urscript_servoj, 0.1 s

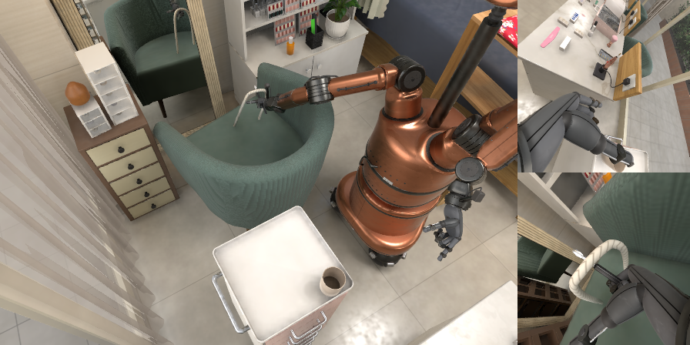R joints 15 85 -58 78 38 -12 146, 441 -652 649, 70 -65 -30, -64 -40 -66, 50, tips 14 -25 96, 19 38 45, 4 37 42, -10 36 43. L joints 23 -8 7 135 64 -27 54, 438 387 1049, 98 4 -20, 17 -71 68, 61, tips 13 11 103, 13 -89 104, 5 -36 62, -8 -34 56. Torso joints 26. Camera 1000 491 1971, -25 -49 -84, -87 49 -3
servoj([0.2594, 1.4761, -1.0153, 1.3536, 0.6700, -0.2111, 2.5530]) # right
rq_move(96) # right
set_thumb([0.014, -0.025, 0.096]) # right
set_index([0.019, 0.038, 0.045]) # right
set_middle([0.004, 0.037, 0.042]) # right
set_ring([-0.010, 0.036, 0.043]) # right
servoj([0.4083, -0.1329, 0.1236, 2.3619, 1.1091, -0.4689, 0.9411]) # left
rq_move(62) # left
set_thumb([0.013, 0.011, 0.103]) # left
set_index([0.013, -0.089, 0.104]) # left
set_middle([0.005, -0.036, 0.062]) # left
set_ring([-0.008, -0.034, 0.056]) # left
set_torso([0.026])

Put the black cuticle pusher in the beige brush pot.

servoj([0.2307, 1.4912, -1.0324, 1.3719, 0.7078, -0.2012, 2.5572]) # right
set_thumb([0.015, -0.025, 0.096]) # right
set_index([0.019, 0.039, 0.044]) # right
set_middle([0.004, 0.038, 0.042]) # right
set_ring([-0.010, 0.037, 0.043]) # right
set_thumb([0.013, 0.011, 0.104]) # left
